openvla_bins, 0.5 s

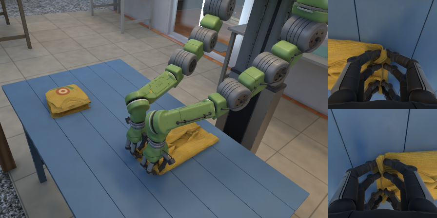R -102 183 1037, -3 81 58, 79 -34 51, 4, tips 18 -12 145, 18 9 144, -18 9 144, -18 -10 144. L -38 235 975, -9 76 64, -75 38 -55, 4, tips 18 11 144, 18 -9 143, -18 -9 144, -18 9 144. Base. Camera 775, 10 -81 -58

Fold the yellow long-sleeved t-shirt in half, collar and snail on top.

129 127 128 128 128 128 0 128 138 124 128 115 122 128 114 122 128 142 122 128 127 128 128 128 128 0 128 119 124 128 141 122 128 141 122 128 115 122 128 128 128
